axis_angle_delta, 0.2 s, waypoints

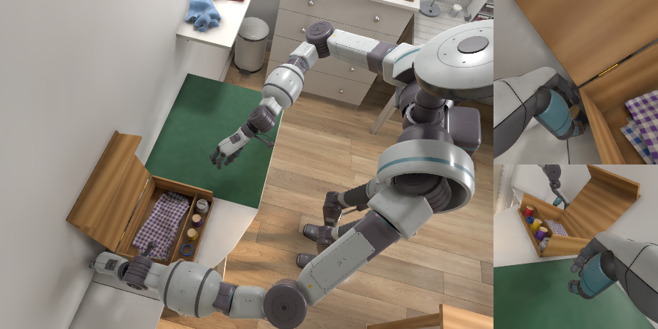R 633 75 89, 20 22 -96, 68 67 29, 17, tips 22 39 153, 30 77 155, 5 76 155. L 870 589 45, 15 1 -99, -99 -6 -16, 44, tips 21 -26 153, 30 -90 155, 6 -90 155. Base. Camera 440 741 1328, 7 -49 -87, -95 -29 9

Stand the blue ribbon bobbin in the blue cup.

right position: 0.0 0.0 0.0; gripper: 1.7; thumb: 0.0 0.0 0.0; index: 0.0 0.0 0.0; middle: 0.0 0.0 0.0
left position: 0.0 0.0 0.0; gripper: 3.2; thumb: 0.0 -0.8 0.0; index: 0.0 0.7 0.0; middle: 0.0 0.8 0.0
base: 0.0 0.0 0.0
